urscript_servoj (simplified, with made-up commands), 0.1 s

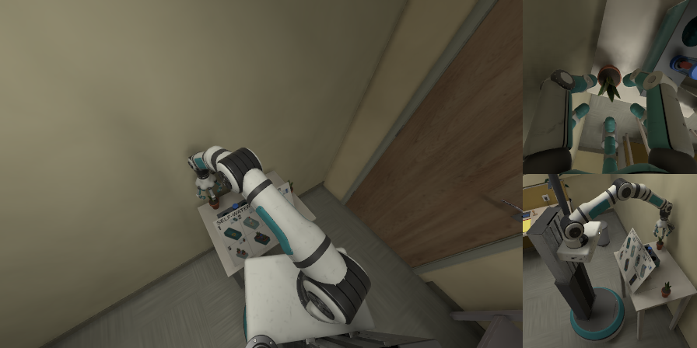R joints -37 64 65 0 51 -133, 599 409 172, -1 0 -100, -98 18 1, 72, tips 0 -44 147, 42 -14 147, 26 36 147, -26 35 146, -42 -14 147. Torso joints 862. Base. Camera 19 181 1003, 63 -7 -77, -11 -99 0
servoj([-0.6460, 1.1183, 1.1293, 0.0061, 0.8950, -2.3145])
rq_move(139)
set_thumb([0.000, -0.044, 0.147])
set_index([0.042, -0.014, 0.147])
set_middle([0.026, 0.036, 0.147])
set_ring([-0.026, 0.035, 0.146])
set_little([-0.042, -0.014, 0.147])
set_torso([0.862])
set_base([0.000, 0.000, 0.0000])

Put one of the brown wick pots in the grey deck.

servoj([-0.6463, 1.1938, 1.0905, 0.0063, 0.8554, -2.3143])
set_base([0.000, 0.000, 0.0001])
